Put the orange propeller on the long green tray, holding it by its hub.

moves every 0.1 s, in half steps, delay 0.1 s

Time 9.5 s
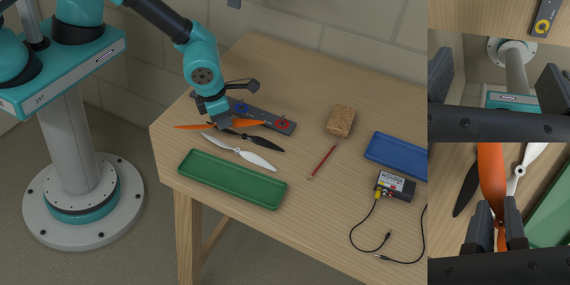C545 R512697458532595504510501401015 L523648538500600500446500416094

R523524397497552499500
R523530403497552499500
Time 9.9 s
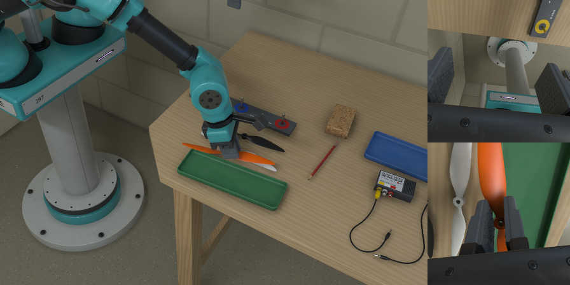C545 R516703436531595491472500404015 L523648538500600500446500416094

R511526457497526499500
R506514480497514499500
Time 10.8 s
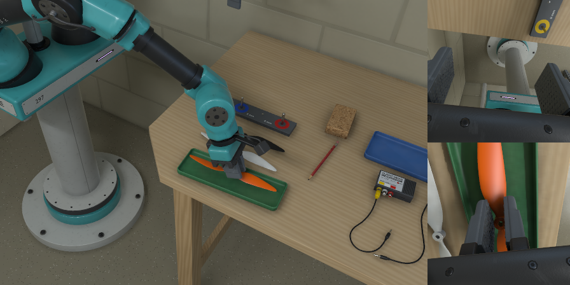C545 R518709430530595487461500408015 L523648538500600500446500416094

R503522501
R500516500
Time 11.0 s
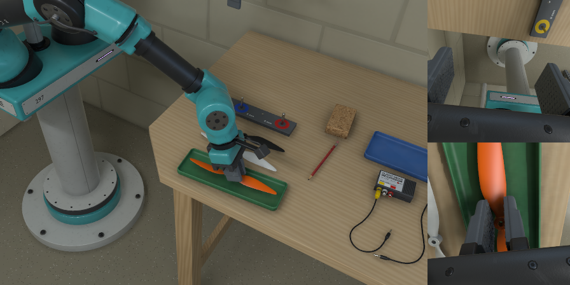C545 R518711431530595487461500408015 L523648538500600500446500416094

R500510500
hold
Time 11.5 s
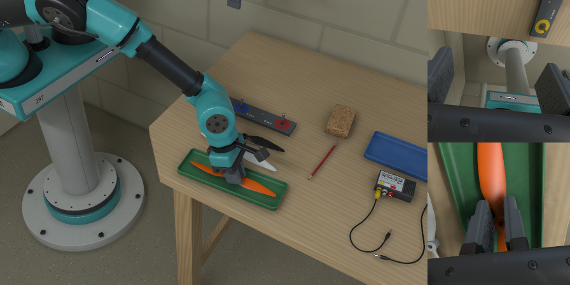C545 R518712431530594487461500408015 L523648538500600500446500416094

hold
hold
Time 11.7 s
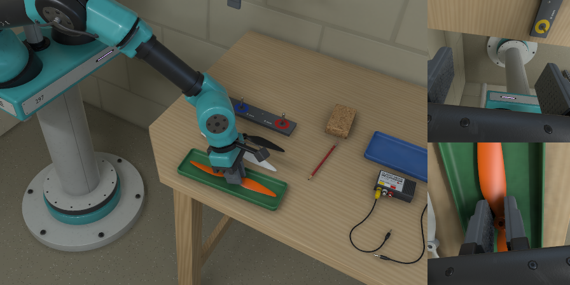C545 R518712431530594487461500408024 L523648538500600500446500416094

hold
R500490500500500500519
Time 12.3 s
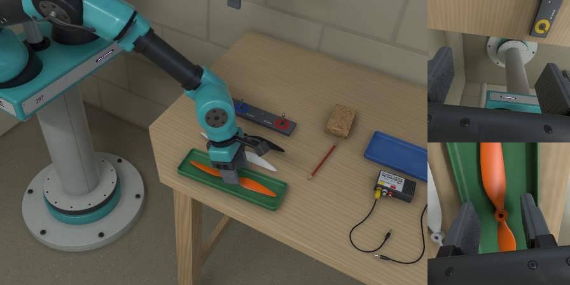C545 R517704431530594487461500408056 L523648538500600500446500416094

R473422513501500502533
R478446510
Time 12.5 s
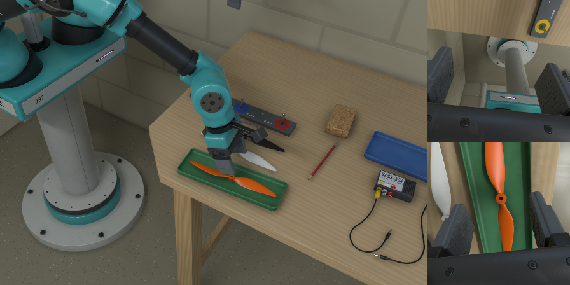C545 R514694432530594487461500408074 L523648538500600500446500416094

R490476507
hold
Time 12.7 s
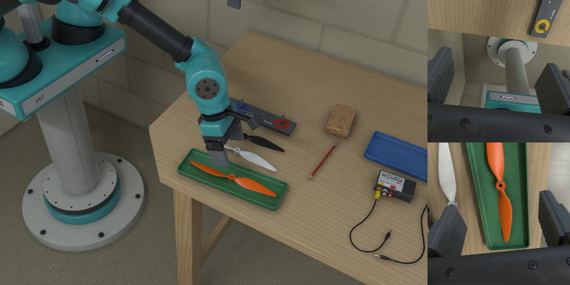C545 R512689433530595487461500408092 L523648538500600500446500416094

hold
hold
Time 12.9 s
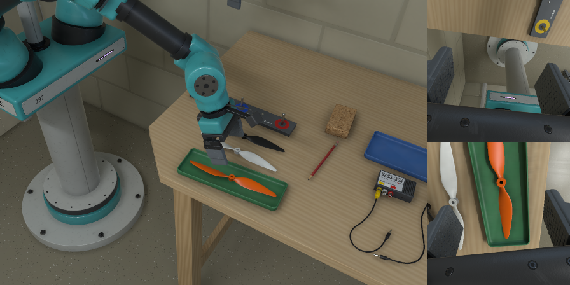C545 R512689434530595487461500408094 L523648538500600500446500416094

hold
hold
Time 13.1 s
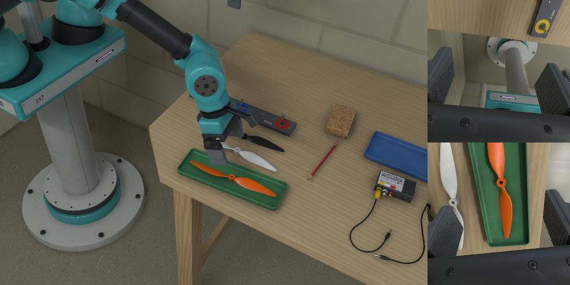C545 R512689434530595487461500408094 L523648538500600500446500416094

hold
hold
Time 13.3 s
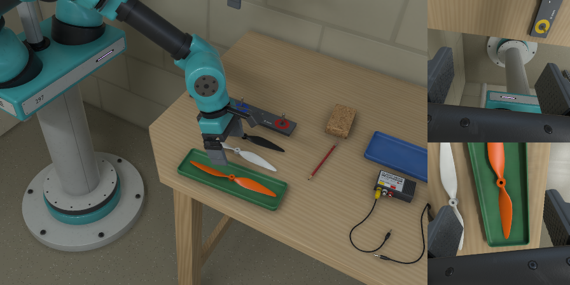C545 R512689434530595487461500408094 L523648538500600500446500416094

hold
hold
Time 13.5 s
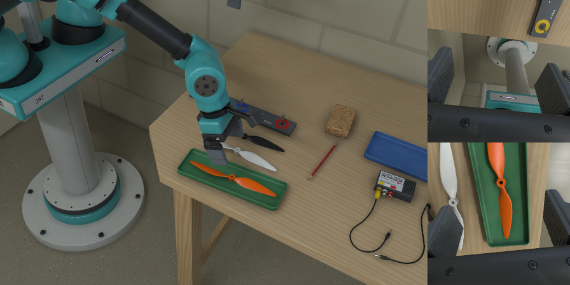C545 R512689434530595487461500408094 L523648538500600500446500416094

done
